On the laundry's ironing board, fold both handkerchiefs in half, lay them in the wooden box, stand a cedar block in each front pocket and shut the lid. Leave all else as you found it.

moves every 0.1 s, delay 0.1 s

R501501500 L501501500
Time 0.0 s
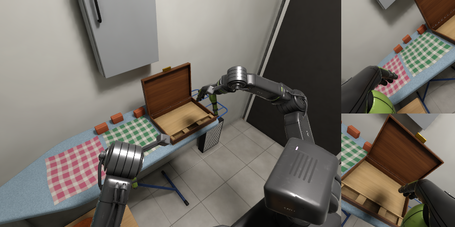C542 R538637414500600500445500583096t515488623i521606624m504606625r487607622l472604602e620623401 L465627327500600500555500416096t515512623i521394624m504394625r487393622l472396602e463625247

Lm500502500
Li498500500m500519499r500511501l500502501
Li496500500m500544485r500542494l502524507
Li495500500m502555462r502563467l506554496
Lm502541456r503550448l507561468
Li498500500m502517469r502523457l505538455
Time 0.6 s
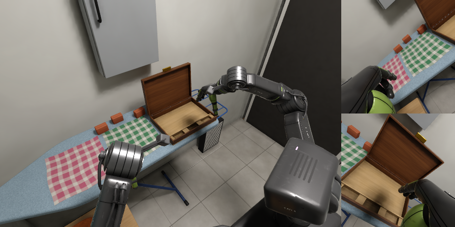C542 R538637414500600500445500583096t515488623i521606624m504606625r487607622l472604602e620623401 L465627327500600500555500416073t515512623i516395624m505453591r489457590l477451597e463625247

Ll501511465
Lm500501494l500500486
Lm500500496r500500498l501500497
Rm500498500 Lr500500498l501500498
Ri498500500m500481499r500489501l500498501 Lr500500498
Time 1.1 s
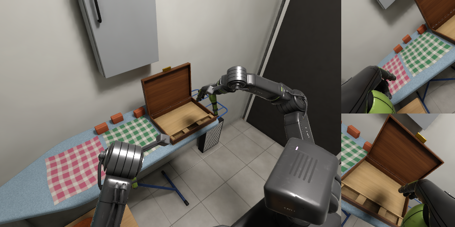C542 R538637414500600500445500583096t515488623i521606624m504606625r487607622l472604602e620623401 L465627327500600500555500416072t515512623i515394624m506456575r490461569l479462562e463625247

Ri496500500m500456485r500458494l502476507 Lr500500498
Ri495500500m502445462r502437467l506446496 Ll500500499
Rm502459456r503450448l507439468
Ri498500500m502483469l505462455 Lr500499499l500499499
Rl501489465
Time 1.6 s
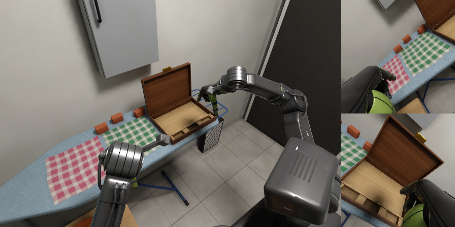C542 R538637414500600500445500583072t515488623i516604624m506544581r490540575l479538577e620623401 L465627327500600500555500416072t515512623i515394624m506456575r490461567l479462560e463625247

Rm500499494l500500486 Lr500499499
Rm500500496r500500495l501500495
R502499500l501501496 L502498500
R502494500r500501497l500501497e500492499 L502493500e501491501
R501487500e500484500 L501487500e500484500
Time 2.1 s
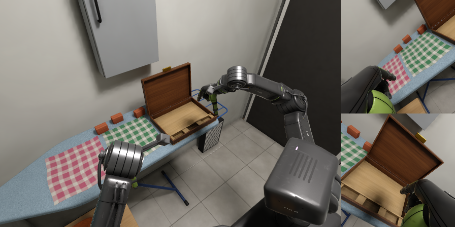C542 R539636414500600500445500583072t515488623i515605624m506544575r490540567l479539560e620622401 L465625327500600500555500416072t515512623i515394624m506456575r490460566l479461560e463624248

R501481499e499478500 L501481500e500478500
R501477499e499476499 L501476500e501475501
R501474500e498474498 L501473499e502474503
R501474500e498475498 L502475499e501475502
R502478500e499477499 L502479500e501477501
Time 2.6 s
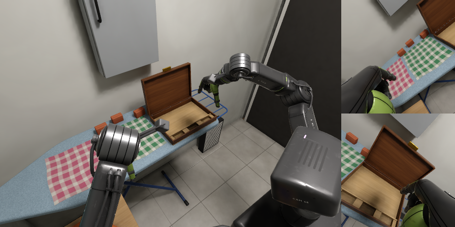C542 R538623414500600500445500583072t515488623i515605624m506544575r490541566l479539559e620610400 L465612327500600500555500416072t515512623i515394624m506456575r490460566l479461560e463612248

R502481500e500478499 L501480500e501478501
R501483500e500479500 L501482500e500479501
R501481499e500478500 L502480500e500478501
R501479500e500477499 L502479500e501477501
R502479500e499478499 L502479500e501477501
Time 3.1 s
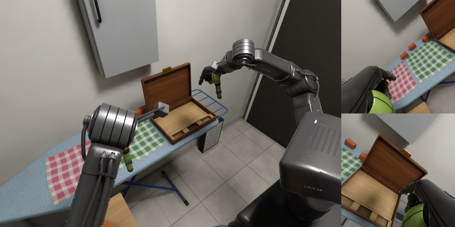C542 R538612414500600500445500583072t515488623i515605624m506544575r490541566l479539559e620599400 L465601327500600500555500416072t515512623i515394624m506456575r490460566l479461560e463600248

R502480499e499479500 L502480500e501478500
R502481499e500478500 L501481499e500478500
R501484500e501479500 L501483499e500479499
R501489500e501483501 L502489500e499484499
L502496500
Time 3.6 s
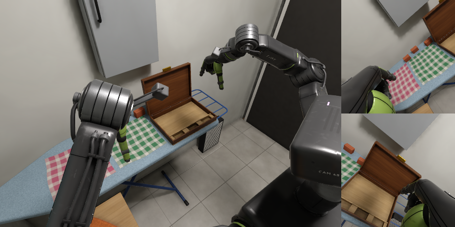C542 R538602414500600500445500583072t515488623i515605624m506544575r490541566l479539559e620588401 L465592327500600500555500416072t515512623i515394624m506456575r490460566l479461560e463590248

hold
hold
L502499499
R502499499
R502500499t500505501i500495501 L502501500t500495501i500505501
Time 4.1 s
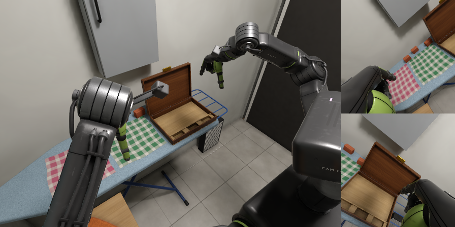C542 R538602414500600500445500583072t515488623i515605624m506544575r490541566l479539559e620588401 L465592327500600500555500416072t515512623i515394624m506456575r490460566l479461560e463590247

R503505499500501500500t500512501i500489501 L504505505500501500500t500488501i500511501
R504510498500502500500t500513501i500486501 L507511512500502500500t500487501i500514501
R506518496500504500500t500513500i500487500 L512520522500504501500t500487500i500514500
R508524494500506501500t500512500i500487500 L516528530500506501500t500488500i500513500
R510528494500507500500t500513500i500487500 L518533535500507500500t500487500i500513500
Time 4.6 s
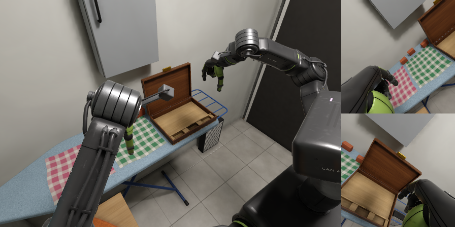C542 R540609412500600500450500586045t515506624i516586625m506544575r490541566l479539559e623591402 L470600336500600500550500413044t515494624i515414625m506456575r490460566l479461560e461590251

R510529493500507500500t500513500i500488500 L519534537500507500500t500487500i500512500e497496519
R509529493500507500500t500504500i500496500 L519534537501507500500t500490500i500505500e498495521
R509529492500507500500t501515498i501485498m500500497r500500498l500500498 L519535537501507500500t500498500i500504500e497496524
R510530492500508500500t500502500i500498500m500500499r500500499l501500500 L519535537501507500500t500498500e497497528
R510530493500508500500t499502500l500500501 L519535537501507500500i500504500e498498531
